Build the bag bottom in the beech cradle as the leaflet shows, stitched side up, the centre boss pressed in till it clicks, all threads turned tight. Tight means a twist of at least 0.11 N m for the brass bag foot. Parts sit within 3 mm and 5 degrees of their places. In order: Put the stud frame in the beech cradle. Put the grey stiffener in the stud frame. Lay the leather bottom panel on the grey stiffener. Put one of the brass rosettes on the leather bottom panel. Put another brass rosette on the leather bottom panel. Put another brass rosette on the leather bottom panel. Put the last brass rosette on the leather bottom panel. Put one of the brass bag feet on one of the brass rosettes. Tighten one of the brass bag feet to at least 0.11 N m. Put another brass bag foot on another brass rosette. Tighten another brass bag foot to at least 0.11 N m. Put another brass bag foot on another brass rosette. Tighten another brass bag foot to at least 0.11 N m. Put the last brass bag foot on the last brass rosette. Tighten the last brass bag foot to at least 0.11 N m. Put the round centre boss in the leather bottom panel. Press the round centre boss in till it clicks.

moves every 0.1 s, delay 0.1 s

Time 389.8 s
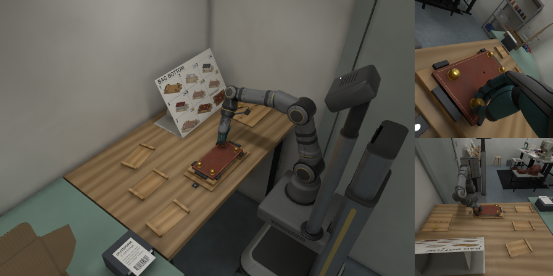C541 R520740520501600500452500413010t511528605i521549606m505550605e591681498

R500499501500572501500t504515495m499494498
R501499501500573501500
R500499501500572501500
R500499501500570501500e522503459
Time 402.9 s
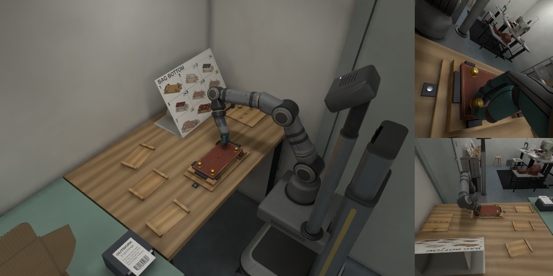C541 R520740520500600500520500402013t512525605i520551606m505550605e578688505

R500499500500551500500t502512497
R500499500500562500500i499494498m500495498
R501499500500569500500t503511497
R501499500500572500500t503513496i498493498m500494498
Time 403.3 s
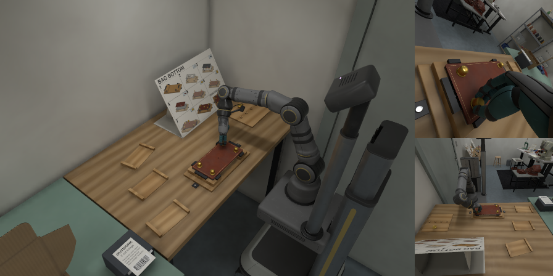C541 R520740520500600500470500405010t511528605i521550605m505551605e587683500

R501499501500573500500t504514495i498492497
R500499501500573500500t504515495
R500499501500573500500
R500499500500572501500
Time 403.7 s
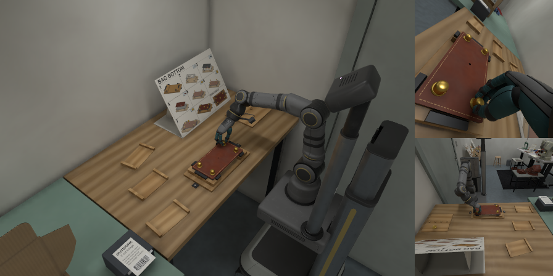C541 R520740520501600500410501457009t512529604i521550605m505550605e602678488

R500499500501570501500e522503458
R500498500501568501500
R499499500501568501500
R498499500501568500500e479507462
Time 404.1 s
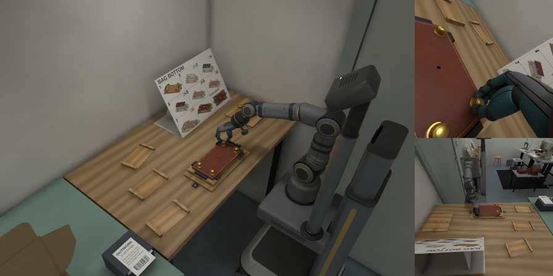C541 R521740520501600499404501526009t512529604i521550605m505550605e611678475

R498499501502570500500
R498499502502572499500
R499498502502573500500e449511485
R500497502501573500500
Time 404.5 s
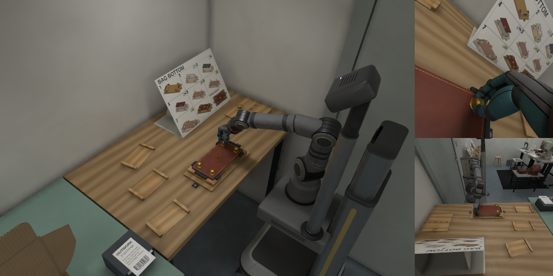C541 R520740520500600498459502591009t512529604i521550605m505550605e603680464

R500498502501573500500
R499499501500573499500
R499501501499573499500
R499501501499572499500t505514495e431539517
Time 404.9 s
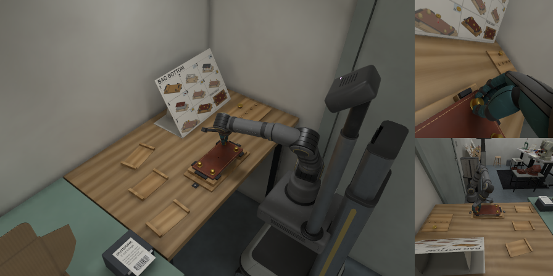C541 R520740520499600500539500592009t512528605i521550605m505550605e582688459

R500501501499556499500
R500500501499534499500
hold
hold
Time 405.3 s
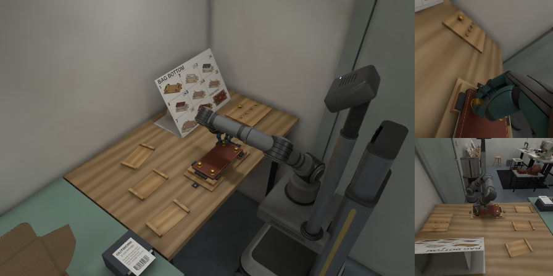C541 R520741520500600500588500547009t513528605i521550605m505550605e564698463

hold
hold
R500498501500498500500t503510497i499495498m500496498
R500498501500495500500t501502500i500499500m500499500
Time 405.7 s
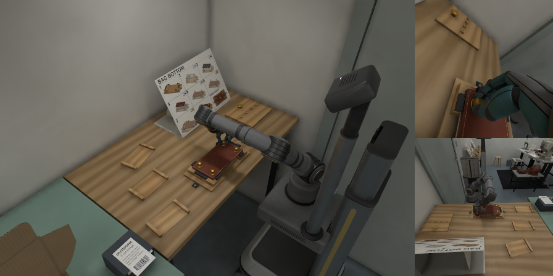C541 R520741520500600500590500544009t513528605i521550605m505550605e563699464

R500498501500488500500t500499500i500501500m500501500
R500498501499480500500t500499500i500502500m500502500
R500498500499466500500t500499500i500502500m500502500e529480489
R500498501500452500500t500498500i500503500m500503500
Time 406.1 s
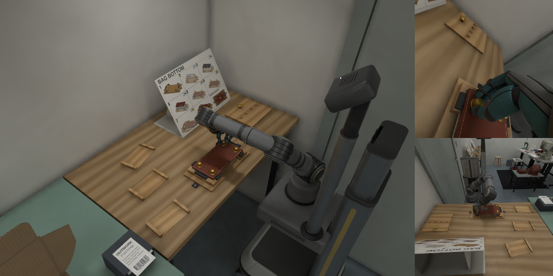C541 R520741520500600500583500556013t513526605i521552605m505552605e566697462

R500498500500441500500t500496500i500504500m500504500
R501498500501434500500i500503500e570461509
R500499500500431500500m500501500e573464518
R500502500500431500500t500500499i499501500e568474519
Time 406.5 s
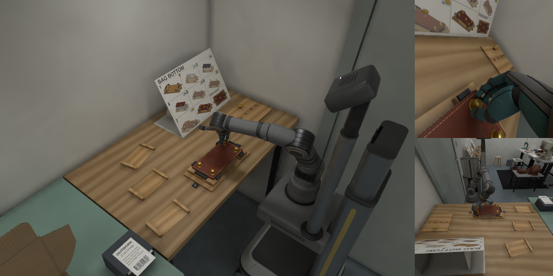C541 R520739520499600500532500595021t512522605i521555605m505556605e582687460

R499504500500431499500m501500500
R499504500500430500500m500501500
R500502500500430500500
R500500501500431501500
